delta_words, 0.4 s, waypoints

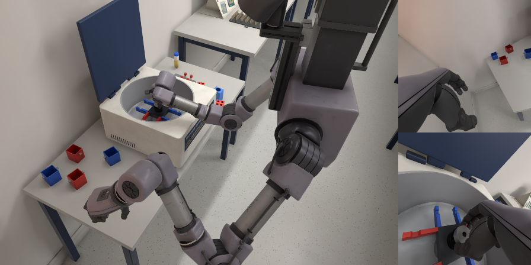R -160 1012 1193, 0 100 -1, -35 1 94, 33, tips 15 21 124, 22 69 125, 5 69 125, -12 42 56, -28 39 52. L -208 783 459, 0 100 0, 98 0 -19, 55, tips 15 -12 124, 24 -82 125, 5 -82 125, -11 -40 66, -27 -37 59. Base. Camera 1183, 3 71 70, 100 -4 0

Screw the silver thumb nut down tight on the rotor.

R right 1 cw 50 tipright 1 close 15t502514497i499492498m500492497r500500500l500500500 L right 0 tipaway 0t499500500i500500500m500500500r500500500l500500500 B500500500
